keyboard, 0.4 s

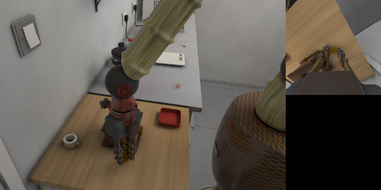R -34 550 437, 1 100 1, -67 1 -74, 26. Camera 608, 3 58 81, 100 -4 0

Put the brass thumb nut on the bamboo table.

> d1 f29 x10
